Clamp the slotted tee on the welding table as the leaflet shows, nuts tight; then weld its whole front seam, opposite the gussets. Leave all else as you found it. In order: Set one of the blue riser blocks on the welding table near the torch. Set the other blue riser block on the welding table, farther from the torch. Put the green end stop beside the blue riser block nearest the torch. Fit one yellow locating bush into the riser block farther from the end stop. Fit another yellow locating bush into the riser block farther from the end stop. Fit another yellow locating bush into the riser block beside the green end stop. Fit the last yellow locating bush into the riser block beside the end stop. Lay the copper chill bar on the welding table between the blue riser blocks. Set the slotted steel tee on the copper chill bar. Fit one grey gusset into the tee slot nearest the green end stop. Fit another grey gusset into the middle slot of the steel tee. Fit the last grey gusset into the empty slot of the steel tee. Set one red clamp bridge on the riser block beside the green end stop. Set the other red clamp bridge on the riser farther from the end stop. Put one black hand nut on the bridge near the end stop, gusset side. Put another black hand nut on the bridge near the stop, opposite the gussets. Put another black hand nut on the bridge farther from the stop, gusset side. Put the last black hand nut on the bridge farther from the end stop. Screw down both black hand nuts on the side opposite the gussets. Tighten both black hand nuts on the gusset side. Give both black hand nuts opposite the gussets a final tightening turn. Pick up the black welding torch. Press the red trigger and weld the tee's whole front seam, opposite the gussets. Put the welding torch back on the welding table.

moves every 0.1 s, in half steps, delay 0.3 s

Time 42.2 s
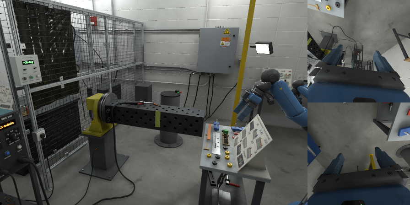C518 R780633602509598520403504525094e806607524 L602588461449586508479497402094e689593448

R614470479511552496500 L492412396500476528500
R592476477509544494500 L502412394500476528500
R567482480507532495500 L508410394500474528500
R536490488503518497500 L517412395499474526500
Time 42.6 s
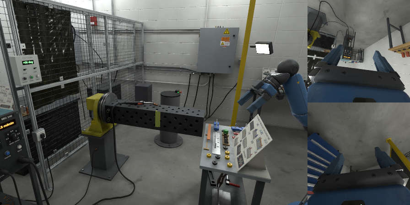C518 R809627601520595523423501564094e808607518 L598568438432573500498497400094e685590440

L525414398498476527500
L530420407495478526500
L531430419496480523500
L529442437497484519500
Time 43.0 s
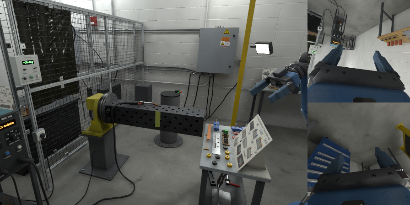C518 R821623598526594521438500578094e808607515 L600549415420558486517499401094e681587431

L525458454496488512500
L514478475498494507500
hold
L498498501
